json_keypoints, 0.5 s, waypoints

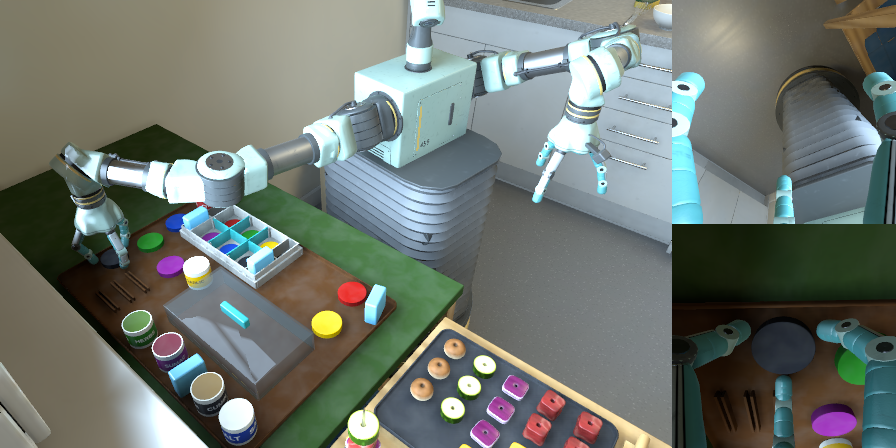R -139 -800 801, 0 -1 -100, 37 93 0, 68, tips 0 -42 146, 36 21 147, -36 21 147. L 452 -12 946, 0 0 -100, 0 -100 0, 142, tips 0 82 147, 71 -41 147, -71 -41 147. Base. Camera 821 -921 1547, -60 48 -63, 64 77 -2
{"right": {"points": [-139.7, -799.1, 920.8, -155.8, -840.4, 801.0, -123.2, -759.1, 800.7], "thumb": [0.0, -42.0, 146.2], "index": [36.1, 20.7, 146.5], "middle": [-36.3, 20.6, 146.7]}, "left": {"points": [452.4, -12.0, 1065.7, 452.2, -92.8, 945.6, 452.1, 69.3, 945.9], "thumb": [0.0, 82.0, 146.6], "index": [71.1, -41.0, 146.5], "middle": [-71.1, -41.0, 146.5]}, "base": [0.0, 0.0, 0.000]}

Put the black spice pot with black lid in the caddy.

{"right": {"points": [-139.4, -799.3, 917.2, -152.0, -831.0, 797.3, -127.2, -768.9, 797.0], "thumb": [0.0, -31.3, 145.2], "index": [25.2, 14.4, 144.9], "middle": [-25.1, 14.3, 145.0]}, "left": {"points": [452.3, -11.8, 1065.8, 452.1, -92.6, 945.6, 452.1, 69.5, 945.9]}, "base": [0.0, -0.2, 0.000]}
